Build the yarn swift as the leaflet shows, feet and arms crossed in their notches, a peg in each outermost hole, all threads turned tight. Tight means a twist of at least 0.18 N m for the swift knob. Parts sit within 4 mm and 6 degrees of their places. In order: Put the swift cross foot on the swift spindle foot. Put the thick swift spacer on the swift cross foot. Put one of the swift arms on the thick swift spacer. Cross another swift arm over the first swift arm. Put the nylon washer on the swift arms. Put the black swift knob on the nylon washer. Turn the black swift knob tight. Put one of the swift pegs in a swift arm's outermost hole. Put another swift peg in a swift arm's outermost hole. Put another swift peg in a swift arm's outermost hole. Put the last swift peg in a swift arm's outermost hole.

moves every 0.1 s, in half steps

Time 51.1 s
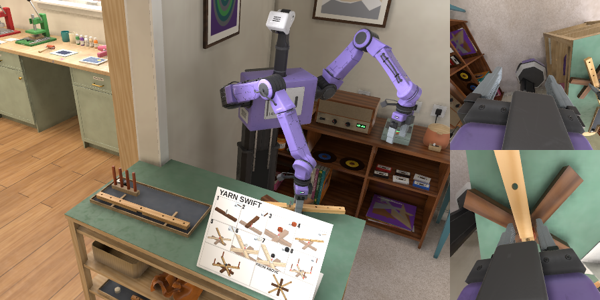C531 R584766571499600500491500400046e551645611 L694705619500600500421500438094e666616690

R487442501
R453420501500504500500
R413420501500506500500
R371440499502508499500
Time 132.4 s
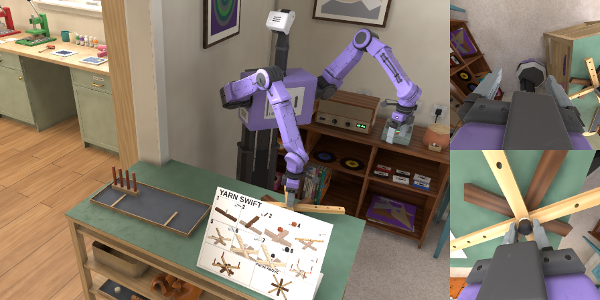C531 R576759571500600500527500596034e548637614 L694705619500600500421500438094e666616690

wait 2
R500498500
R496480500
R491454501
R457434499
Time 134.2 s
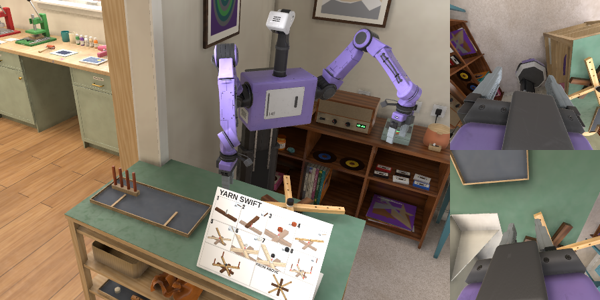C531 R505738570501600500534500594041e502618624 L694705619500600500421500438094e666616690

R330484528499506503500e413498542
R330486535e422502541
R332488541501506502500e445500533
R333488547e470500519
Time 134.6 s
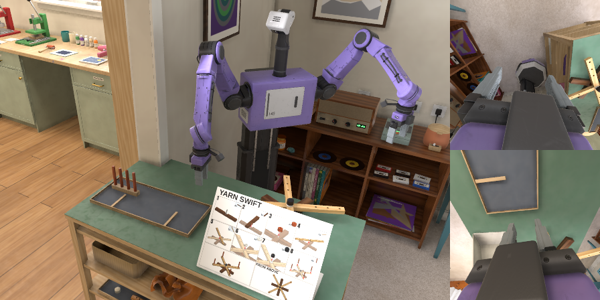C531 R478735575501600500536500593041e488618630 L694705619500600500421500438094e666616690

R334490552501506502500e489502505
R337490557e495506496
R338490563499506503500e494512487
R341492566e489518479
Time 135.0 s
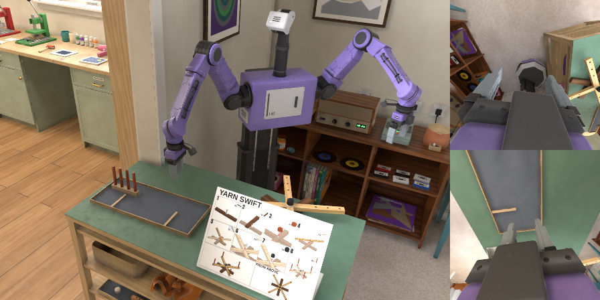C531 R452734583501600500539500592041e486619631 L694705619500600500421500438094e666616690

R341492571501506502500e482526471
R341494571501506502500e475534464
R343494570e464542466
R354496565499504503500e451544479
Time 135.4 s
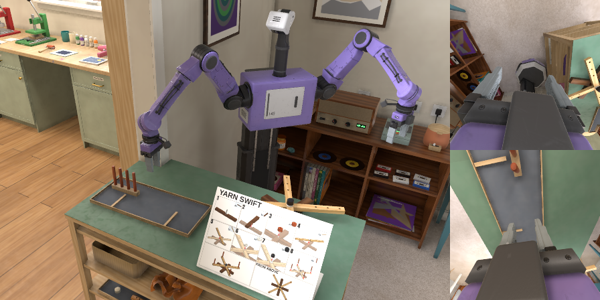C531 R427733594501600500542499591041e482624626 L694705619500600500421500438094e666615690

R370500560499504503500e447548484
R398514549e449546490
R427530535
R458536520
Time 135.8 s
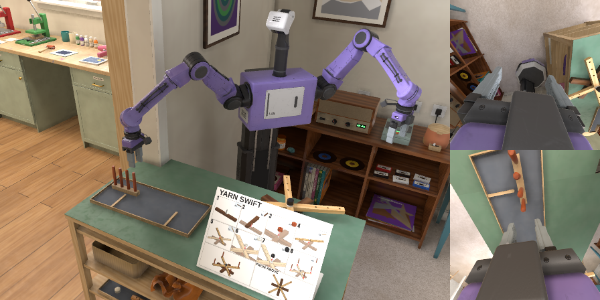C531 R410734602501600500543500590041e474631624 L694705619500600500421500438094e666616690

R479536508
R492524503
R500516500
hold
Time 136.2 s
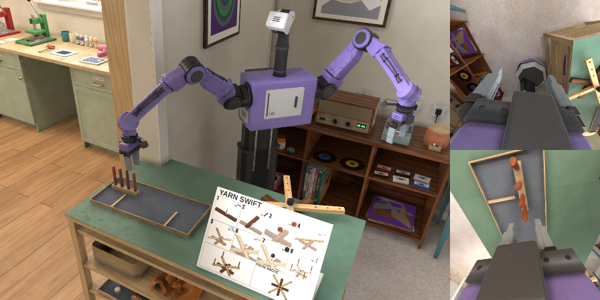C531 R406739604501600500543500590041e470634624 L694705619500600500421500438094e666616690

hold
R500500500
hold
hold
R500518500500502500491
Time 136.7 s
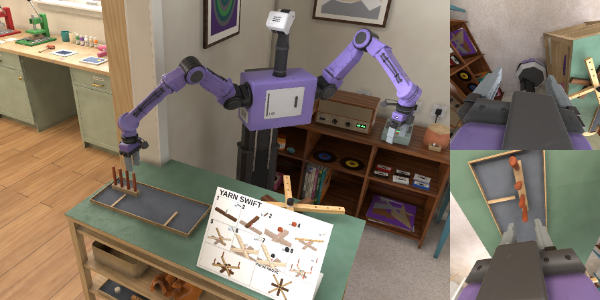C531 R406739604500600500543500590038e470635624 L694705619500600500421500438094e666616690

R500538500
R498560501
R498568501
R500564500
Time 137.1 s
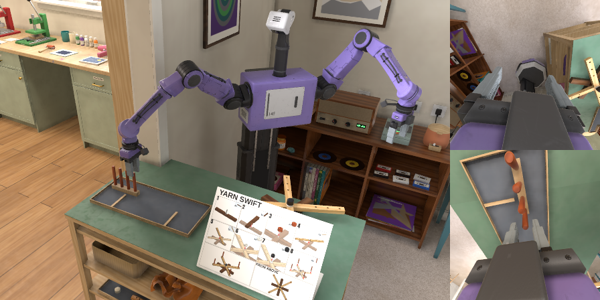C531 R406748604500600500544500590032e467639623 L694705619500600500421500438094e666616690

R500554500
R500540500
R500528500
hold
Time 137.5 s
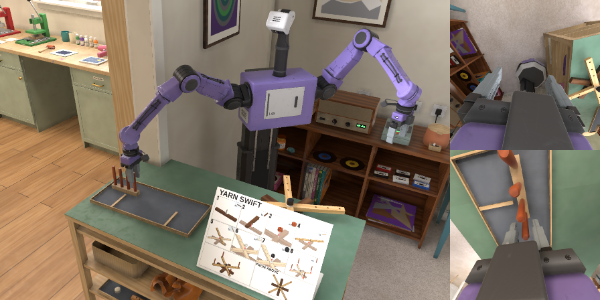C531 R406755604500600500544500590032e465643622 L694705619500600500421500438094e666616690

hold
hold
R501500502
hold
hold
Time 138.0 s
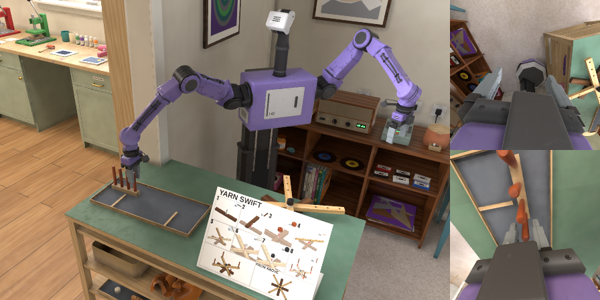C531 R406756604500600500544500590032e464643622 L694705619500600500421500438094e666616690

R500500500501500502468
hold
hold
hold
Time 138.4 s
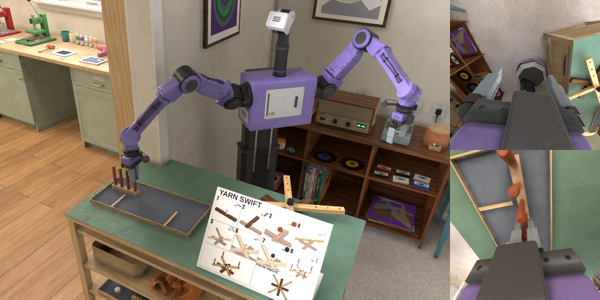C531 R406756604500600500544500590013e465643621 L694705619500600500421500438094e666616690

R499486498
R499462498499500498500
R511432488499490498500
R537408472499476498500
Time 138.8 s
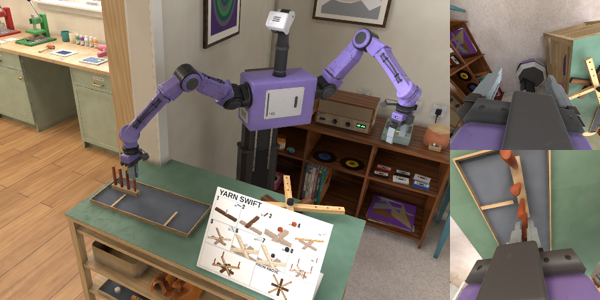C531 R406753604500600500544500590013e466641622 L694705619500600500421500438094e666616690

R569410449500454500500
R600434426500436500500
R621462411502420499500
R633480403502414499500
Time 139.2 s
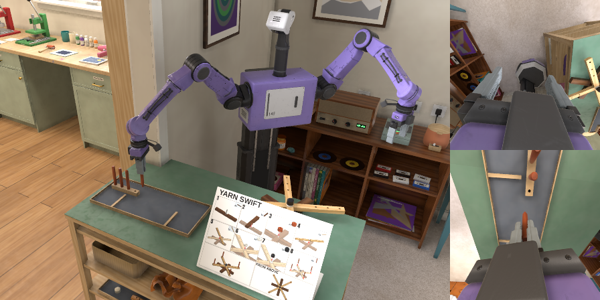C531 R416740595500600500520500598013e477630622 L695705619500600500421500438094e666616690

R634486402502410499500
R634486402501410497500
R634484402499410498500
R636484401499412498500
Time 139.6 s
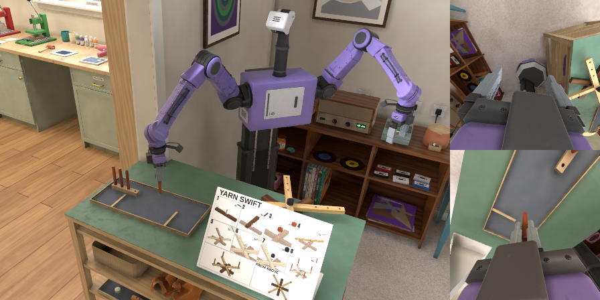C531 R440737578500600500465500594013e487626620 L694705619500600500421500438094e666615690

R637486403499412498500
R639486406499410498500
R641486412499406498500
R646484423500400500500
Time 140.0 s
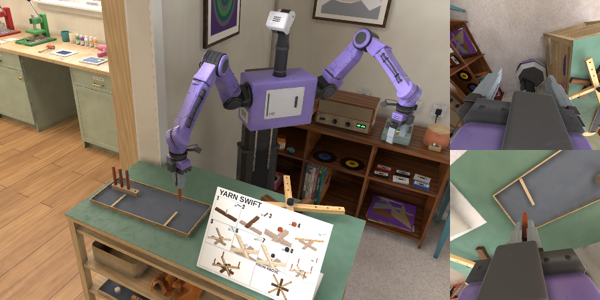C531 R463735562500600500424500565013e494625618 L694705619500600500421500438094e666615690

R653486438500396500500
R659484451500392500500
R661486470499388498500
R664488490499384498500
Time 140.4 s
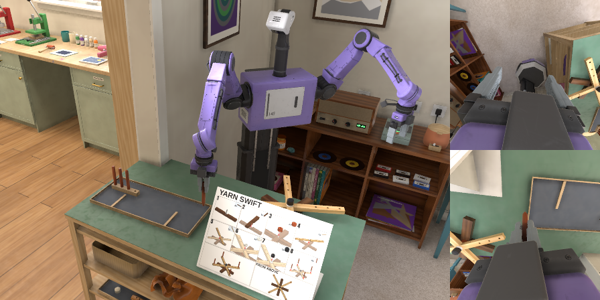C531 R485733554499600500402499519013e501624617 L694705619500600500421500438094e666615690

R662490513499382498500
R661490532499382498500
R656492555502384499500
R648492572502388499500
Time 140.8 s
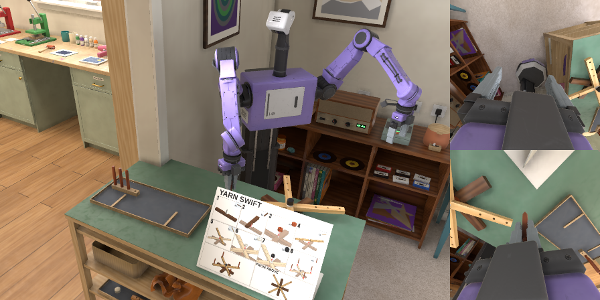C531 R511731556500600500411500455013e505620620 L694705619500600500421500438094e666616690

R640494589502392499500
R631496601502398499500
R622498612500402500500
R617500620502408499500
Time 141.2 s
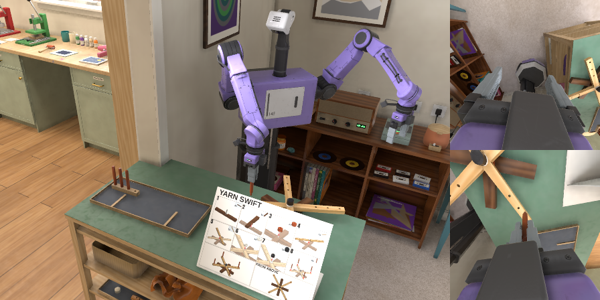C531 R536730572499600500458500409013e509616626 L694705619500600500421500438094e666616690

R612500623501410497500
R610500627502412499500
R608500628502412499500
R608500628502412499500
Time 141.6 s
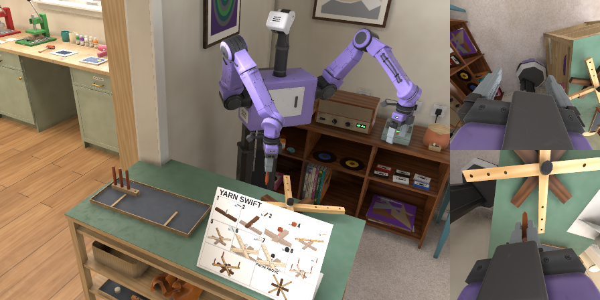C531 R554730592499600499508499400013e513613631 L694705619500600500421500438094e666616690

R610500627502412499500
R610500627502412499500
R603506620502418499500
R592518607503426498500
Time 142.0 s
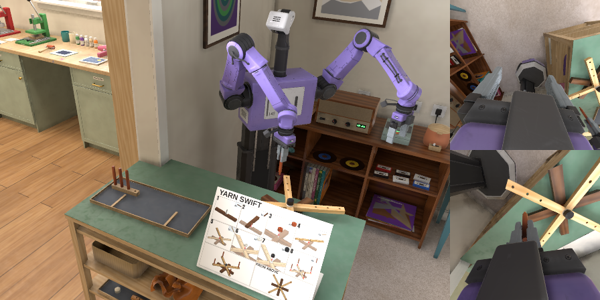C531 R569730610499600499549500413013e520612633 L694705619500600500421500438094e666616690

R570534583503444498500
R545550552503464498500
R522554526
R508548509
